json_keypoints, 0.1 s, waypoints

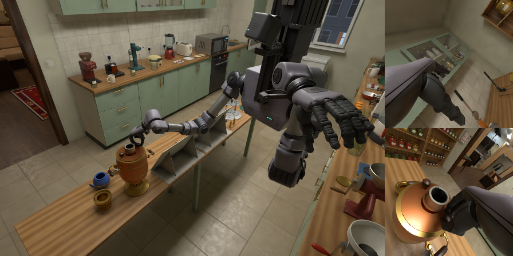R 593 -433 332, 0 0 -100, 69 -72 0, 21, tips 15 30 124, 22 66 126, 5 67 125, -11 40 66, -27 37 59. L 511 433 867, 27 67 -69, -50 -51 -69, 96, tips 15 12 123, 26 -105 124, 5 -106 125, -16 -106 122, -40 -102 103. Base. Camera 923 541 1117, -50 -67 -55, -81 58 4
{"right": {"points": [593.0, -432.7, 452.5, 578.6, -418.2, 332.5, 607.2, -447.9, 332.5], "thumb": [14.8, 30.1, 124.5], "index": [22.1, 65.6, 125.9], "middle": [5.0, 67.2, 124.9], "ring": [-11.3, 40.2, 65.9], "little": [-27.0, 37.4, 59.2]}, "left": {"points": [478.6, 352.5, 950.3, 482.1, 402.9, 826.9, 540.5, 462.5, 907.5], "thumb": [15.0, 12.0, 123.1], "index": [25.9, -105.4, 124.4], "middle": [5.0, -106.2, 125.3], "ring": [-16.1, -106.3, 121.7], "little": [-39.7, -102.0, 103.2]}, "base": [0.0, 0.0, 0.000]}

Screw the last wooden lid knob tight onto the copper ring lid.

{"right": {"points": [593.7, -432.7, 452.6, 588.8, -421.9, 332.6, 598.8, -443.4, 332.6], "thumb": [15.9, 43.1, 120.7], "index": [21.1, 58.6, 123.2], "middle": [5.0, 61.0, 123.1], "ring": [-11.3, 40.1, 63.4], "little": [-27.0, 37.9, 56.7]}, "left": {"points": [478.7, 352.6, 950.3, 482.2, 403.1, 826.9, 540.6, 462.7, 907.5]}, "base": [0.0, 0.1, 0.000]}
